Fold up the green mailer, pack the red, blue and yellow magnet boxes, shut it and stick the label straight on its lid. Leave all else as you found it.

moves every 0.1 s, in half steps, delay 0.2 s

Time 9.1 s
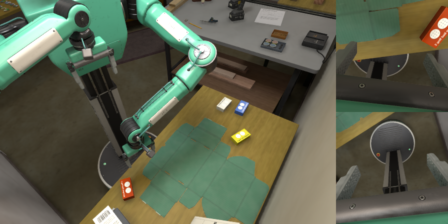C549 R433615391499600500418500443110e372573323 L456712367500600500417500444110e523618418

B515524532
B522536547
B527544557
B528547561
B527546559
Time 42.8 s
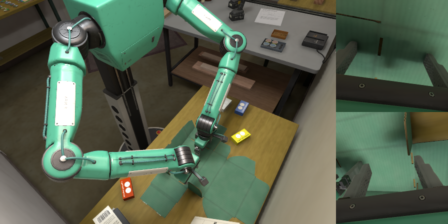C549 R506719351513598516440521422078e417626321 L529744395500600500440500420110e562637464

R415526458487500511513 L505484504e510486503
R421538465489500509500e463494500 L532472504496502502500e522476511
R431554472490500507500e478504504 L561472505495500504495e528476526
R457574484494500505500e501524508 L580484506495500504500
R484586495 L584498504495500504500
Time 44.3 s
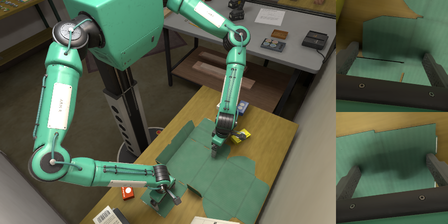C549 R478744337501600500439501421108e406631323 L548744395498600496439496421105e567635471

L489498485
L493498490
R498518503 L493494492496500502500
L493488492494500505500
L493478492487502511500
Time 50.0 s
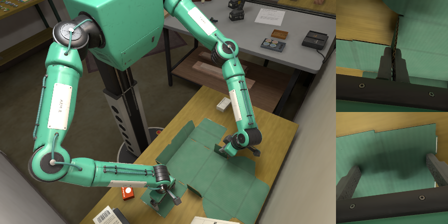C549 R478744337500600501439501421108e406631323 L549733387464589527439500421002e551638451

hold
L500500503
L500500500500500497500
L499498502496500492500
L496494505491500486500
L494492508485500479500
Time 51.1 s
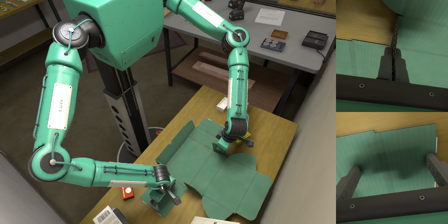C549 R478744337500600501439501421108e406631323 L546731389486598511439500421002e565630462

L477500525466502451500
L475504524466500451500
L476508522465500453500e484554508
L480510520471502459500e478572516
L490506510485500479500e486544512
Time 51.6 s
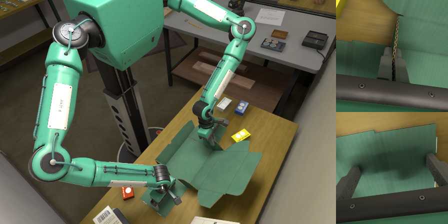C549 R478744337500600501439501421108e406631323 L539729394531592476439500421002e569624465

L502502501502500501523
L507500498512500511500
L504492498512500514523
L491460509511500513500
L475434524511506508500e523450502
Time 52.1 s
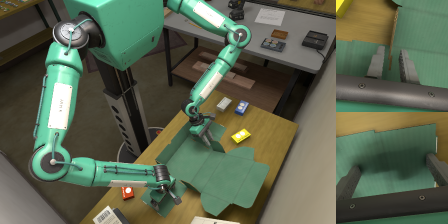C549 R478744337500600500440501420108e406631323 L537730396544583466439500421025e568632468

L469440536516526499500e519442494
L469464546523544492500e513446489
L469478549525554489500
L469486549525558489500e509476501
L472490549525558489500e509496514
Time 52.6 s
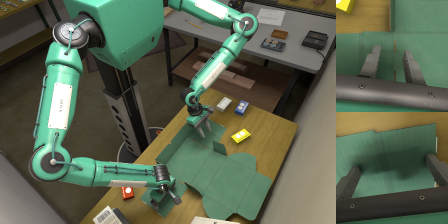C549 R478744337500600500440501420108e406631323 L531718403535589471425509434037e572619468

L472490549525558489497e507502515
L469490549524558488500e505506514
L467496552524558488493e500502503
L463510557522558486500e496520505
L458522561520558483494e493552517
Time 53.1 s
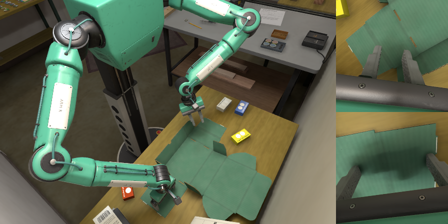C549 R478744337500600501440501420108e406631323 L522714417531592475405528488034e574617470

L456534567517556483500e488576531
L457538565515552483497e484578535
L465532551512540487500e485564531
L475522534509528491500e488546523
L487512518505514496500e495524514
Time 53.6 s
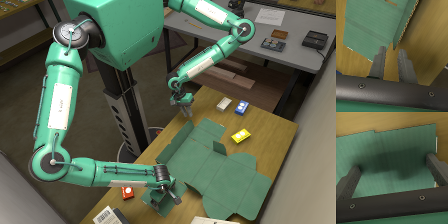C549 R478744337500600501440501420108e406631323 L511721434531592475419539544020e572631476

L496502505501504498500e499506504
hold
hold
L517540493491500491500e489544536
L533578485487500483494e477582570
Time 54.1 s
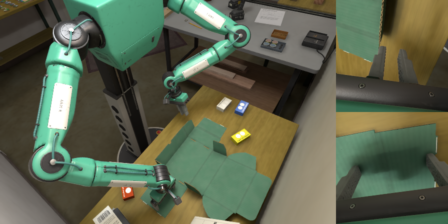C549 R478744337500600500440501420108e406631323 L507724439532591475428541556020e570637479

L535580483491500489500e473576572
L533562479e483542544
L535534469498500499500
L534506460500500500508
L525492456502500504500
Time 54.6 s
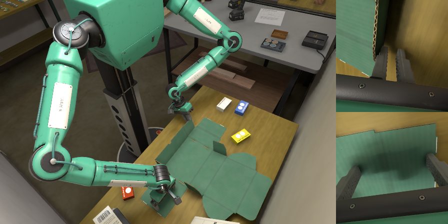C549 R478744337501600500440501420108e406631323 L515739435539587470431550553014e566651491

L510492455507500510521
L492490460516500522500
L477488464524500532526e507470463
L462484467529500538500
L455480467531500540529
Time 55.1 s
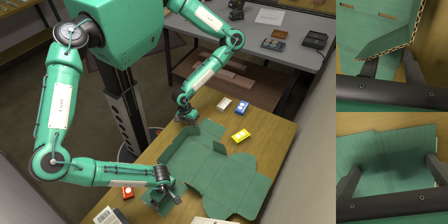C549 R478744337500600500440501420108e406631323 L518739423529593478426536557048e567647487

L459482461525500533500
L468486452516500522477
L469492455507500510500
L468498466502500504460
L477500481500500500471
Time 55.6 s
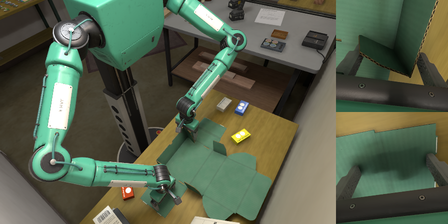C549 R478744337500600501440501420108e406631323 L508735411501600499421501561073e565642475

L489500492500500500472
L495500496
L494500498
hold
L500498500500500500525
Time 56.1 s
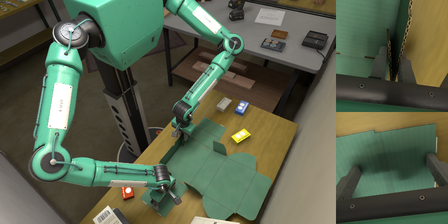C549 R478744337500600500440501420108e406631323 L504735407500600500421500561017e562644470

L507480498e510484497
L514460495500500500540e518470496
L528440486500500500523
L544428477500500500518
L567432472
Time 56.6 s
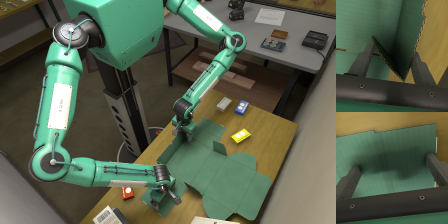C549 R478744337500600500440501420108e406631323 L505729406500600500421500561065e563641469

L582446473502502501519
L588464475502502504500
L594480477504500505513e521470515
L592500475505496506500
L586514471505494506500
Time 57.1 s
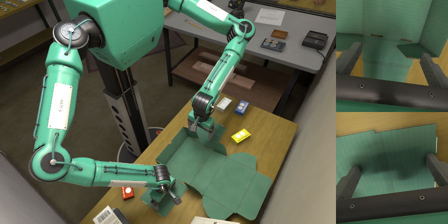C549 R478744337500600501439501420108e406631323 L526714399498600501421498561107e571629473

L562524473502492504500
L536524477500492500500
L517514487
hold
hold
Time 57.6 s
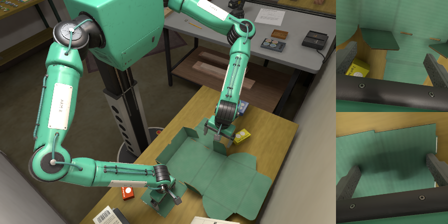C549 R478744337500600501439501420108e406631323 L543718392494600504418493556110e571629473

hold
L502512501
L503528500500502503500
L504550501500504503500
L505558504502504501500e481526489
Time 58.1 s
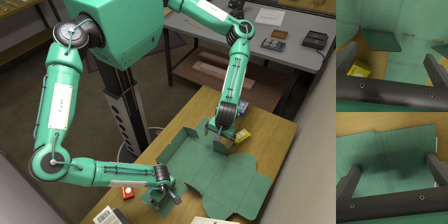C549 R478744337500600500439501420108e406631323 L544721392494600504418493557110e571630472

L488528513503502502500
L472488524502502504500
L463468530504500505500
L457468535505500506500
L449476540
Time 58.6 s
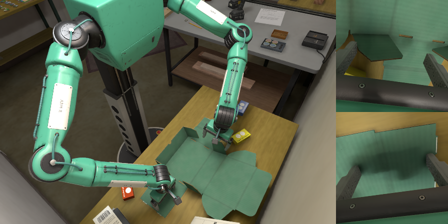C549 R478744337500600501439501420108e406631323 L541726395492599506420490559110e569634473

L448484541e509494514
L454498536498500496500
L464508529491500489500
L476512520491500489500
L486512509495500494485
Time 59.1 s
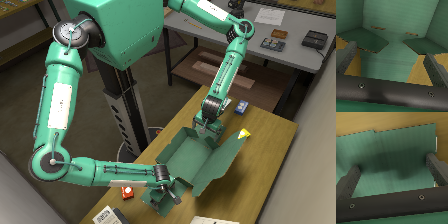C549 R478744337500600501439501420108e406631323 L529722404494600504419492558110e572632477

L494514505500500497500
L498518503502500501462
L499520502502500501500
L499520502500500500475
hold
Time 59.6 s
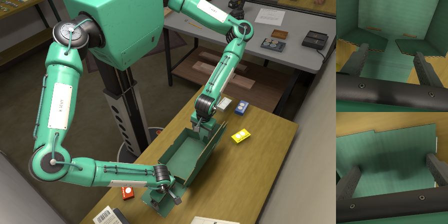C549 R478744337501600500439501420108e406631323 L527724406498600501419498559074e572633478

L499510502
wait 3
R496496502 L499508502501500498504
R498472503499500502490 L500506503500500497507
R501432508497500498500e482464487 L500504503
R501404516495500494460e472452484 L499508504498500499500
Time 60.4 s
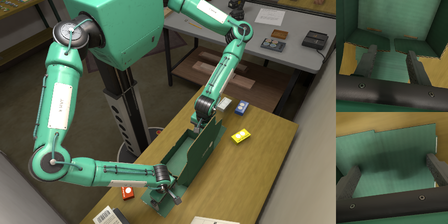C549 R478744337500600500439500421109e406631323 L527726406499600501419499558048e571634478

R500402534491500491467
R503414554489500487472 L499506504
R517446575489500485500
R532480585489500485496
R533498574491500489500
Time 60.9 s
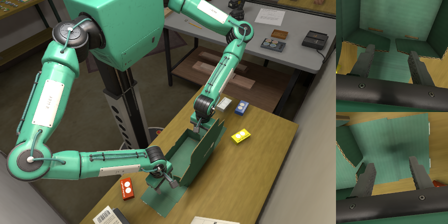C549 R478722343507600494440500420049e397622321 L527725405500600499419501558055e572634478

R526502553493500492500e535524506
R513502529
hold
hold
R499500502
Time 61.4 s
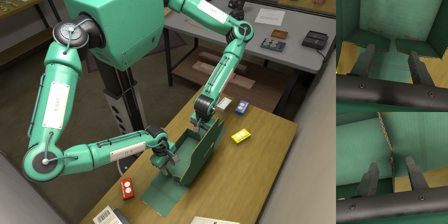C549 R485720359516598487439500421045e404628322 L527725405500600499419501558055e572634478

hold
hold
R499500504
R496500505
hold
hold
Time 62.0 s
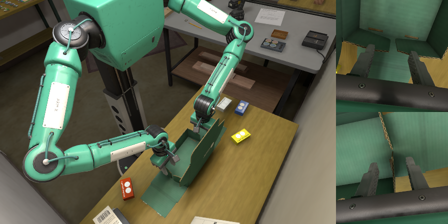C549 R485720360516598487439500420045e404628322 L527725405500600499419501558055e572634478

hold
R503514502500498500497
R506534499500498500493
R510558497
R512574497500500500488
R512572497e529534514
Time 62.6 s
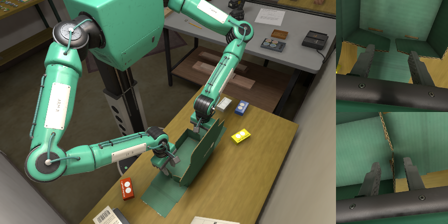C549 R485724359516598488440500420038e405630323 L527725405500600499419501558055e572634478

R511560498498500499494e528528513
R507542500
R506524502
R502510501
R500502503
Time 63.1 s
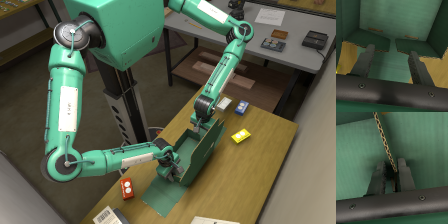C549 R488742358516598487440500420020e411638326 L527725405500600499419501558055e572634478

hold
R500498503500500500480
hold
hold
hold
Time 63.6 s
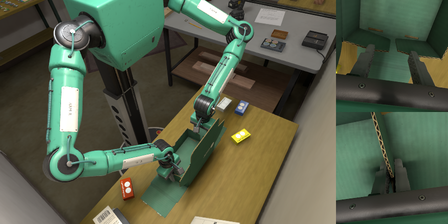C549 R488743358517598488440500420003e411639327 L527725405500600499419501558055e572634478

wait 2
R500508500
R500516503 L499504504
R499518502 L498486503
L498466506502496501505
R498518499 L513458517500474500500
L526468536502452501505e523488544
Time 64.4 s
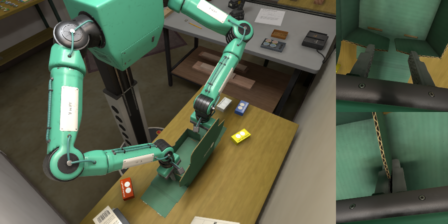C549 R489743359517598488440501420003e411639327 L526724406500600499419501558056e572633478

L535484547502438501500e520498557
L538496550500432500504e516508563
L536508549500430500500e512512565
L537516544500430503500
L532530541500430503500
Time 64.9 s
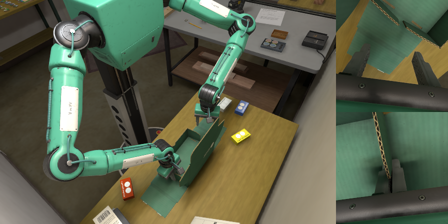C549 R489743359517598488440501420003e411639327 L533718415500600500401500517069e577632491

L531542535500430503500
L529550531499432504500
L530556530498432503500
L527560527498434503500e484532543
L522558524498442503500e484528533
